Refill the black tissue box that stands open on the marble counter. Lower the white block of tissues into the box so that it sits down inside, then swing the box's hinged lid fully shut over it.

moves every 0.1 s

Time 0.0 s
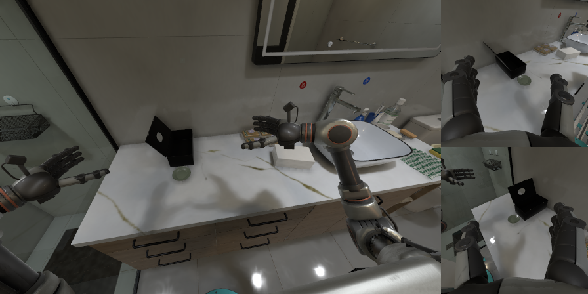C542 R528577352412529538540504591126t500425645i523574647m500574647r477574647e613622286 L395589327546521586588503452126t500576645i523426647m500426647r477426647e408643240 E490542

hold
R500498500 L500498500
R500492500e500492500 L500492500e500492500
R500485500e500485499 L500485500e501484500
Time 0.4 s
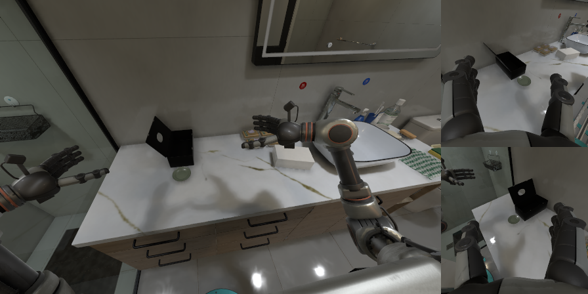C542 R528577351412529538540504591126t500425645i523574647m500574647r477574647e613622286 L395588327546521586588503452126t500576645i523426647m500426647r477426647e408642240 E490542

R500479500e500479500 L500479500e500479500
R500475500e501477503 L500474499e497478502
R500475500e501477503 L500474500e496478502
R500478500e500479501 L500479500e499479500
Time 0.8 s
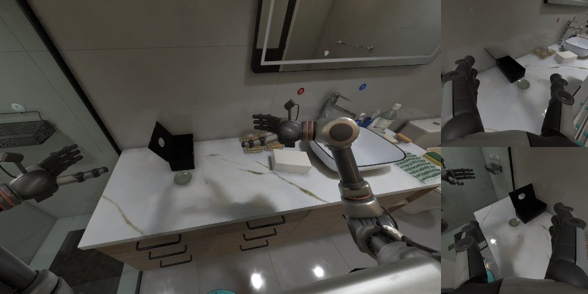C542 R528575352412529538540504591126t500425645i523574647m500574647r477574647e613622287 L395587327546521586588503452126t500576645i523426647m500426647r477426647e407643241 E490542

R500480500e500480499 L500481500e501480499
R500479500e500479500 L500479500e500479500
R500479500e500479500 L500479500e500479500
R500479500e500479500 L500480500e500479500
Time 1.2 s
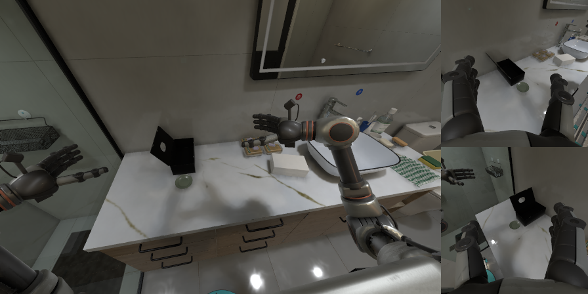C542 R528575352412529538540504591126t500425645i523574647m500574647r477574647e613621287 L395587327546521586588503452126t500576645i523426647m500426647r477426647e407642241 E490542

R500480500e500480499 L500481500e501480500
R500481500e500480499 L500481500e501480500
R500484500e499482496 L500484500e503481498
R500490500e499488495 L500490500e504486497
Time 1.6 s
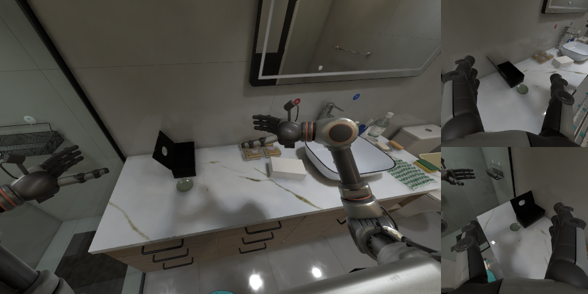C542 R528577352412529538540503591126t500425645i523574647m500574647r477574647e613623287 L395588327546521586588503452126t500576645i523426647m500426647r477426647e408643240 E490542

hold
hold
hold
hold
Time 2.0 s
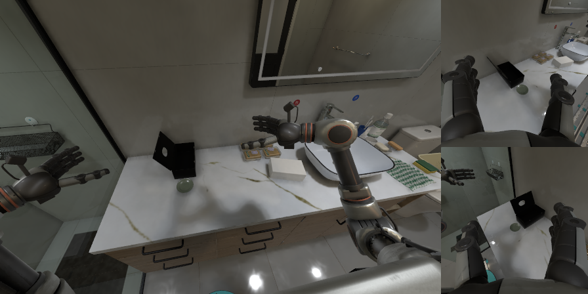C542 R528577352412529538540504591126t500425645i523574647m500574647r477574647e613622286 L395589327546521586588503452126t500576645i523426647m500426647r477426647e408643240 E490542

hold
B500499498
B500493490
B500485478
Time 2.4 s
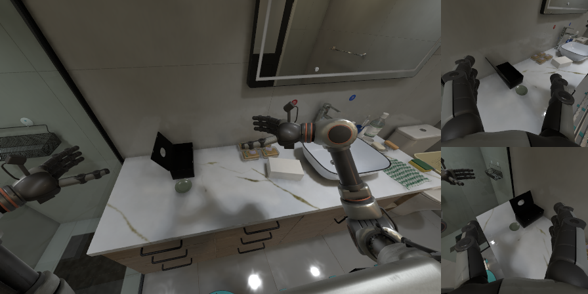C542 R528577352412529538540503591126t500425645i523574647m500574647r477574647e613622287 L395589327546520586588503452126t500576645i523426647m500426647r477426647e409643239 E490542

B500477465
B501470454
B502463445
B504457437
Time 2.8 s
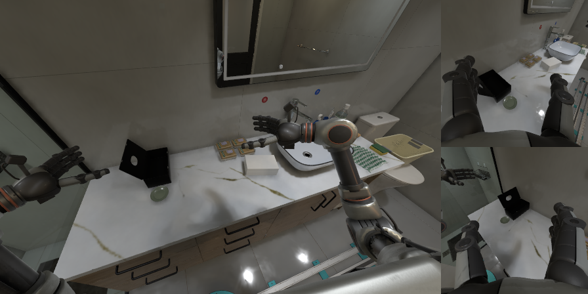C542 R528577352412529538540504591126t500425645i523574647m500574647r477574647e609622288 L395589327546521586588503452126t500576645i523426647m500426647r477426647e406643237 E490542

B507453430
B509450426
B512448424
B516449423
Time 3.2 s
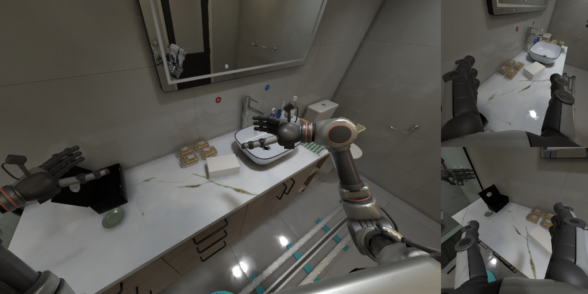C542 R528577352412529538540504591126t500425645i523574647m500574647r477574647e608622287 L395589327546521586588503452126t500576645i523426647m500426647r477426647e405643235 E490542

B519452424
R499500500 B520456428
B520460434
B519466442
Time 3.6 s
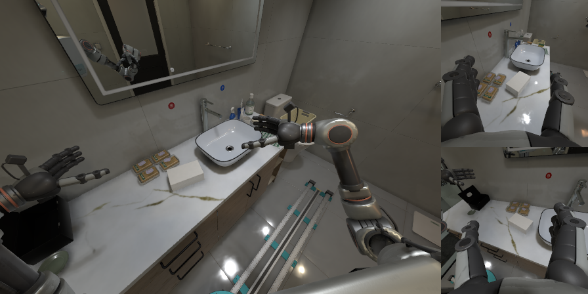C542 R528577351412529538540504591126t500425645i523574647m500574647r477574647e610622286 L395589327546521586588503452126t500576645i523426647m500426647r477426647e406643236 E490542

B517473451
B515480461
B511486473
B506492485
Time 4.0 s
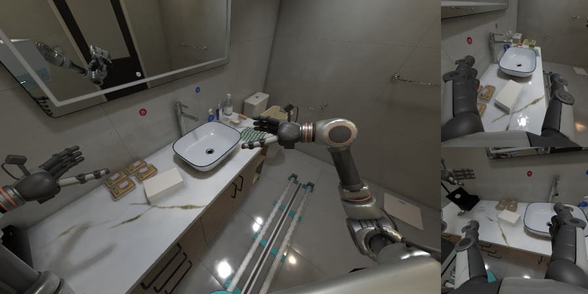C542 R528577351412529538540504591126t500425645i523574647m500574647r477574647e612622285 L394589327546521586588503452126t500576645i523426647m500426647r477426647e407643239 E490542

hold
hold
hold
hold
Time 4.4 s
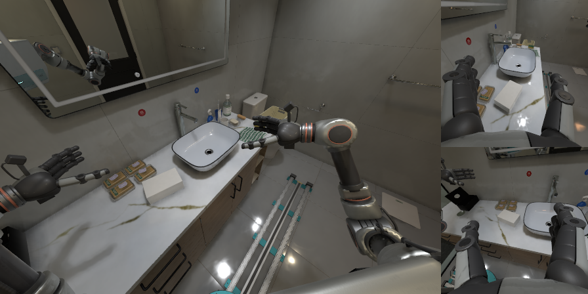C542 R528577352412529538540503591126t500425645i523574647m500574647r477574647e613622286 L395589327546520586588503452126t500576645i523426647m500426647r477426647e409643240 E490542

hold
hold
hold
hold
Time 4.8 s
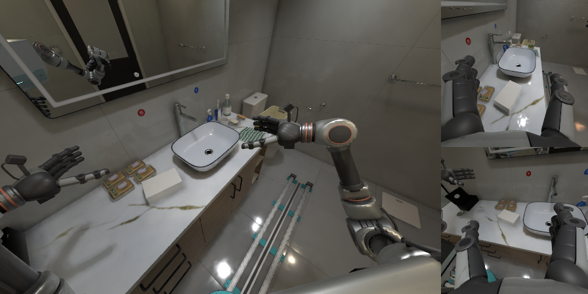C542 R528577352412529538540504591126t500425645i523574647m500574647r477574647e613622286 L395589327546521586588503452126t500576645i523426647m500426647r477426647e408643240 E490542

hold
hold
E506499
E527494
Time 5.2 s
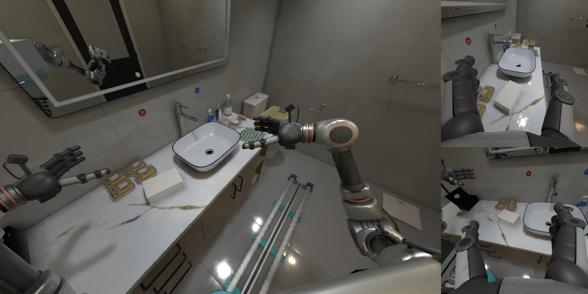C542 R530577351413529539542504591126t500425645i523574647m500574647r477574647e614622284 L396589329547521586587503451126t500576645i523426647m500426647r477426647e408643241 E491542

E558487
E592479
E618473
E632470
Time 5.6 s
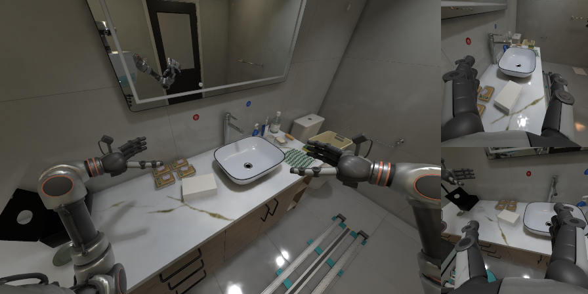C537 R575579330434529569573504568126t500425645i523574647m500574647r477574647e627624236 L442591360577521561562503421126t500576645i523426647m500426647r477426647e420645274 E513537

E632470
E617474
E588480
E552488
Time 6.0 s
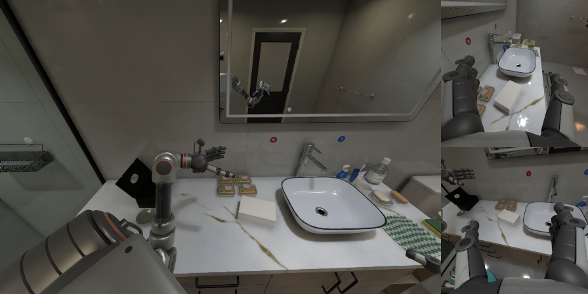C531 R614582283473529592596504527126t500425645i523574647m500574647r477574647e617627176 L510593371596521519519503402126t500576645i523426647m500426647r477426647e451647305 E541531

hold
hold
hold
hold
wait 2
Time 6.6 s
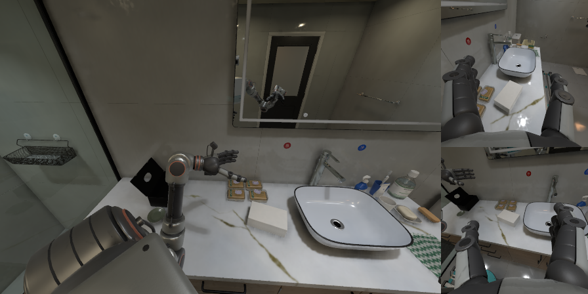C530 R616582277478529593598504522126t500425645i523574647m500574647r477574647e614627170 L518593370597521514513503401126t500576645i523426647m500426647r477426647e455647307 E544530

L505508502500502504500
L510516504501503508500
L514523506501504511500
L517528508501506513500
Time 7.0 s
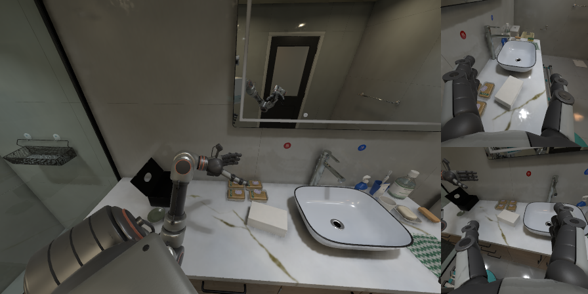C530 R616582277478529593598504522126t500425645i523574647m500574647r477574647e614627170 L521600372595530510509505401126t500576645i523426647m500426647r477426647e454646310 E544530

L520532509501507515500
L521535509502506516500e501492517
L522535509502506517500e503492517
L522534509502507517500e504490520
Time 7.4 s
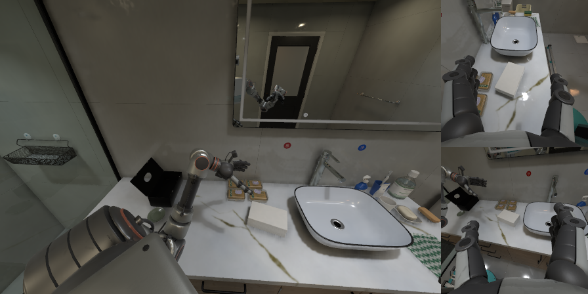C530 R616582277478529593598504522126t500425645i523574647m500574647r477574647e614627170 L529613375587549503499508400126t500576645i523426647m500426647r477426647e453643317 E544530

L522535509502507517500
L522535509502507517500
L522535509501506517500
L522535509502506517500
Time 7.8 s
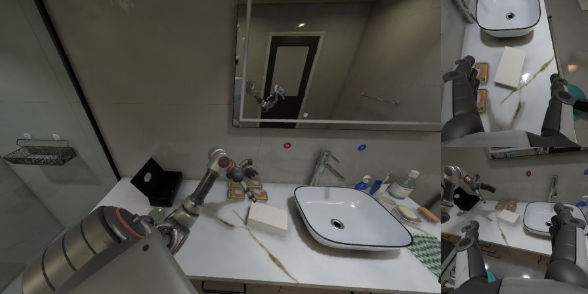C530 R616582277478529593598504522126t500425645i523574647m500574647r477574647e614627170 L539629379572569495485508401126t500576645i523426647m500426647r477426647e456638326 E544530

L523535508502507516500
L522534508502507516500
L521532508502506516500
L519530508502505514500
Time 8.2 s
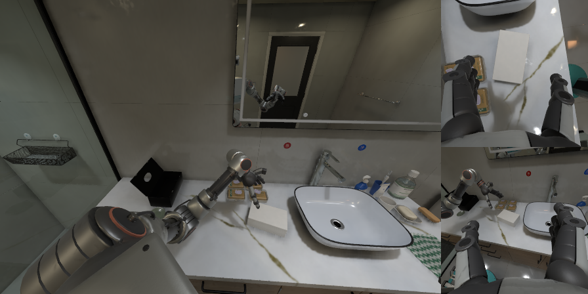C530 R616582277478529593598504522126t500425645i523574647m500574647r477574647e614627170 L549646383549586489472504404126t500576645i523426647m500426647r477426647e465632334 E544530

L517526506502505512500
L515522505502504511500
L512518504501503509500
L509514503501503507500
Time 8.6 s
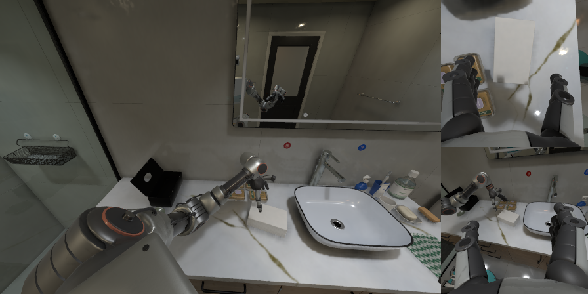C530 R616582277478529593598504522126t500425645i523574647m500574647r477574647e614627170 L555656385535593488466501406126t500576645i523426647m500426647r477426647e474627338 E544530

L505508502
L502503501
hold
hold
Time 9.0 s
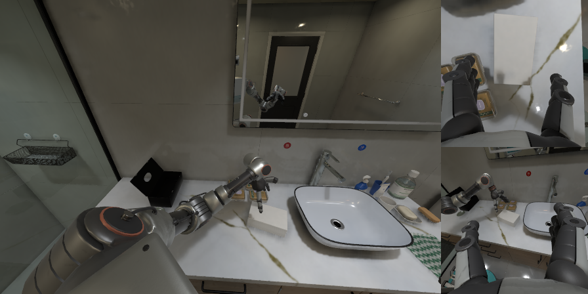C530 R616582277478529593598504522126t500425645i523574647m500574647r477574647e614627170 L556659386530595488464500407126t500576645i523426647m500426647r477426647e476626338 E544530

L498510501
L496521502
L495530503
L494535503
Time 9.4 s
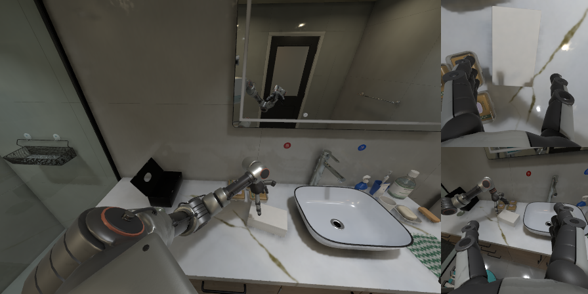C530 R616582277478529593598504522126t500425645i523574647m500574647r477574647e614627170 L555665386530595488464500407126t500576645i523426647m500426647r477426647e475627337 E544530

L495536503
L496533502
L498529501
L500525500
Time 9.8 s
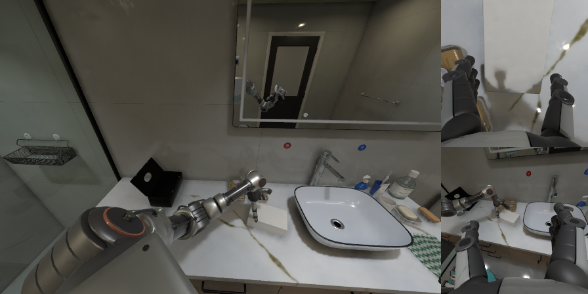C530 R616582277478529593598504522126t500425645i523574647m500574647r477574647e614627170 L553681387530595488464500407126t500576645i523426647m500426647r477426647e474629335 E544530

L500520500
L499515500
L499508500
hold
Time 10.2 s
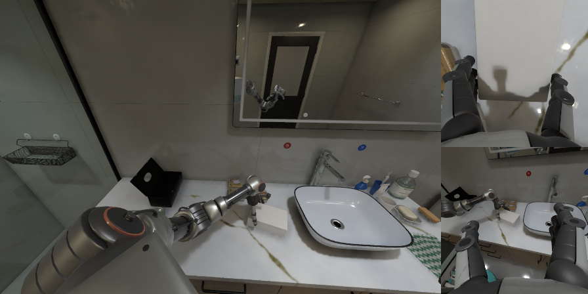C530 R616582277478529593598504522126t500425645i523574647m500574647r477574647e614627170 L553688387530595488464500407126t500576645i523426647m500426647r477426647e475630334 E544530

hold
Lt500497500i500503500m500503500r500503500
Lt500495500i500505500m500505500r500505500
Lt500495500i500505500m500505500r500505500
Lt500501500i500505500m500505500r500499500
Lt500502500i500505500m500505500r500498500
Lt500500501i500500501m500499500r500501500
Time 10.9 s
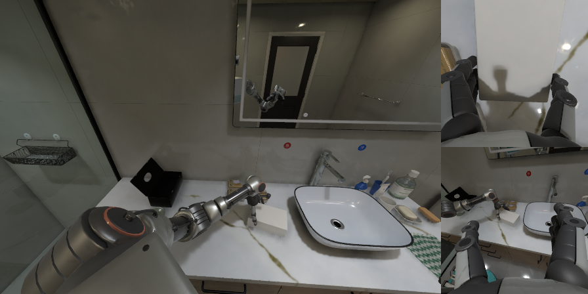C530 R616582277478529593598504522126t500425645i523574647m500574647r477574647e614627170 L553688387530595488464500407124t500575644i523433647m500433647r477428646e475630334 E544530

Lt500490503i500501501m500501501r500506502
Lt500483504i500504501m500504501r500509502
L501499500t500480504i500510502m500510502r500510502
L501492500i500511502m500511502r500510502
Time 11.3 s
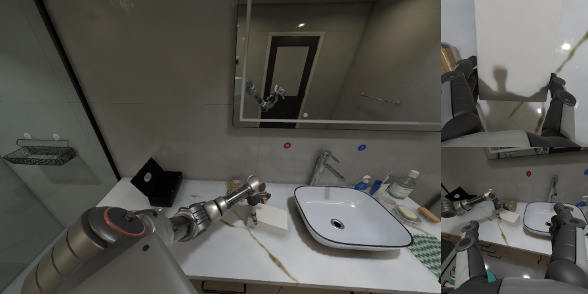C530 R616582277478529593598504522126t500425645i523574647m500574647r477574647e614627170 L553687387530595488464500407117t500568646i523433647m500433647r477433647e475630334 E544530

L500483500i500512502m500511502r500510502
L498473501500499500500i500511502
L496466501500498500500m500509502
L491457502500495500500t500486502i500511502m500510502r500508502
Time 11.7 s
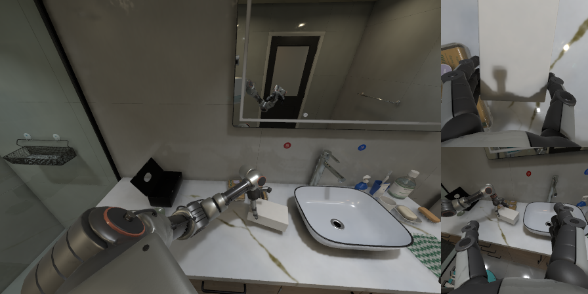C530 R616582277478529593598504522126t500425645i523574647m500574647r477574647e614627170 L552675388530595490467500406111t500565647i523436648m500436647r477436648e473629335 E544530

L484454504499492500500
L472460508499488500500
L462470510499484500500
L455482512499482500500t500486501i500510501m500510501r500508500
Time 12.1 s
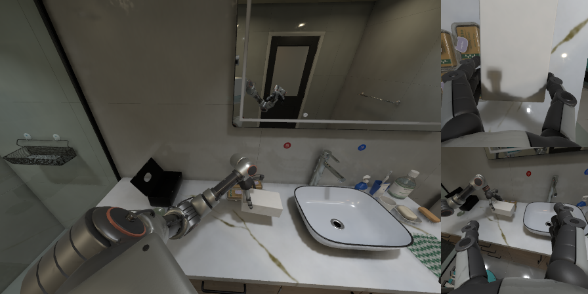C530 R616582277478529593598504522126t500425645i523574647m500574647r477574647e614627170 L539659391532595496486500401108t500564647i523437648m500438648r477438648e465630336 E544530

L453491512499482500500
L452495512499482501500
L453495513499482501500
L453496513499482501500
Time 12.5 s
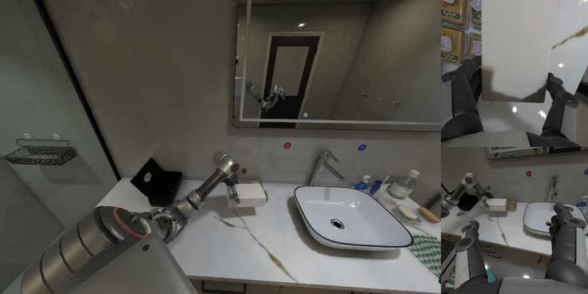C530 R616582277478529593598504522126t500425645i523574647m500574647r477574647e614627170 L518657397531595503514499401106t500563646i523439648m500439648r477439647e452633333 E544530

L453496513500482501500
L453496512500482501500
L453496512500481500500e476501493
L452496513499481500500e467495497
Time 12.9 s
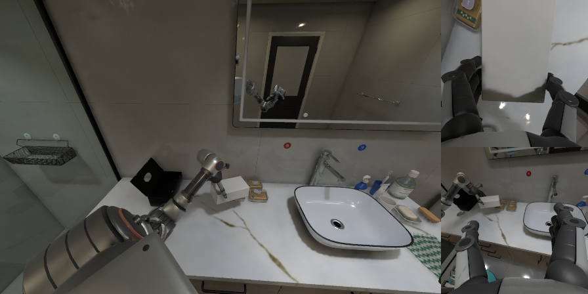C530 R616582277478529593598504522126t500425645i523574647m500574647r477574647e614627170 L497655403529595511541499409105t500563646i523439648m500439648r477439647e442634329 E544530

L453495513499482501500e468493498
L453495513500482501500e476496495
L454495512500482501500
L454495512500482501500
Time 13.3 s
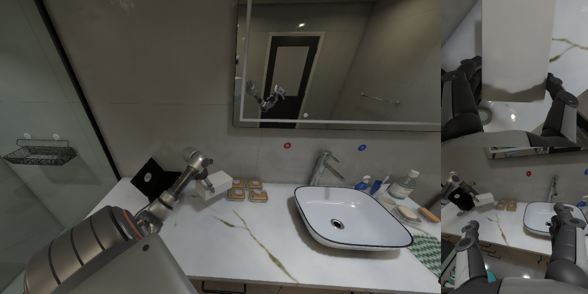C530 R616582277478529593598504522126t500425645i523574647m500574647r477574647e614627169 L477653408524596518564498423105t500563646i523439648m500439648r477440647e431632328 E544530

L453495513500482501500
L453496513500481501500
L453496513500481501500
L453496512500482501500
